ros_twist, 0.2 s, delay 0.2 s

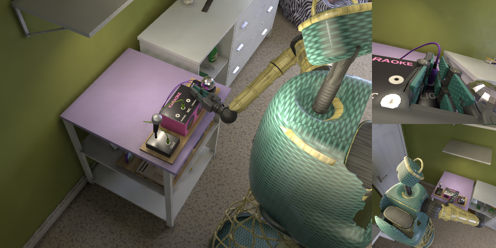R 646 -355 155, 97 -22 1, -22 -97 1, 13. Base. Camera 51 759 1496, 31 -53 -79, -85 -52 2

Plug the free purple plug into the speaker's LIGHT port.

twist: {linear: {x: 0.000, y: -0.002, z: 0.005}, angular: {x: 0.01, y: -0.04, z: 0.00}}
gripper: {position: 0.031}
cmd_vel: {linear: {x: 0.000, y: 0.000}, angular: {z: 0.00}}
